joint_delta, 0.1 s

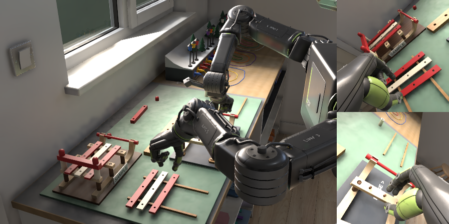R joints 109 38 -127 118 -89 98 3, 369 -265 89, 4 -2 -100, -29 -96 1, 21, tips 14 28 125, 23 64 126, 6 64 125, -10 42 57, -22 42 51. L joints 91 44 -95 113 59 -62 56, 499 109 136, -1 0 -100, -93 36 1, 17, tips 15 -25 124, 15 -69 125, 6 -44 74, -10 -40 66, -21 -39 59. Torso joints 336. Base. Camera 367 988 763, 13 -88 -46, -99 -13 -2

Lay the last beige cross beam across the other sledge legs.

R535540498511501519463504t501497500i500505500m500504500r500499506l501498505 L464446482400464539504501t500500500i500500500m500500500r500500500l500500500 B500500500
